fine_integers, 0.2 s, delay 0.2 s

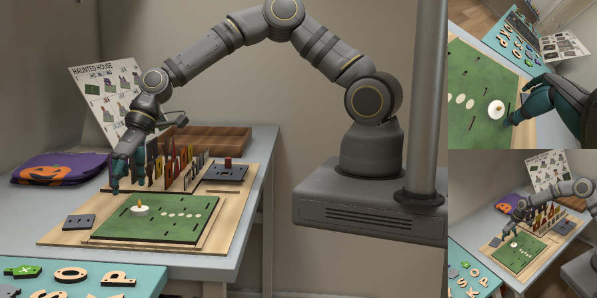R 483 294 80, 3 -2 -100, 12 99 -1, 43, tips 13 1 106, 13 78 104, 5 37 62. Base. Camera -160 1185 415, 42 -88 -23, -90 -43 -1
48329,29444,8048,1898,31010,-221,4335,1285,149,10620,1286,7813,10427,509,3675,6179,0,0,0

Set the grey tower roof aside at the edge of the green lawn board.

51228,31664,6956,6832,30400,-79,4474,1328,21,10015,1289,7736,10062,509,3675,6279,20,-1,0
